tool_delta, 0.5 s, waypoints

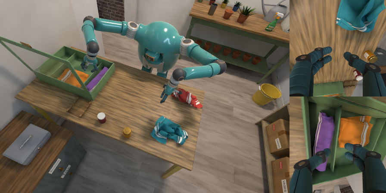R -340 824 802, -33 94 11, -92 -34 17, 31, tips 0 -25 146, 12 23 147, -12 23 147. L 200 826 571, -21 97 -7, -34 -14 -93, 26, tips 0 22 145, 12 -21 147, -12 -21 147. Base. Camera 1021, 8 81 58, 100 -9 0

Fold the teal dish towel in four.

R496481456512500491500t500500500i500500499m500500500 L500500500500500500501t500501500i500500500m500500500 B500500500
